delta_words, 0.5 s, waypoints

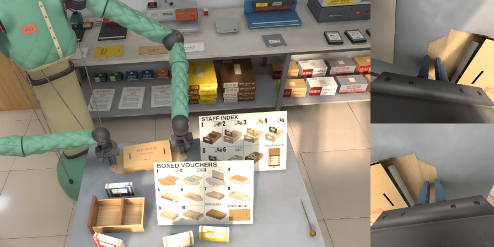R -450 1358 1060, 5 100 1, -99 5 -15, 14. L -83 1358 1119, 0 100 0, -99 0 -15, 15. Base. Camera 1372, -4 72 70, 100 5 0

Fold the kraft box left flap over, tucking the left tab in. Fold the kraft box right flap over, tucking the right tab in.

R left 1 down 6 tipaway 0 close 1 L right 4 up 13 away 1 tipnear 1 tipleft 3 open 11 B500500500
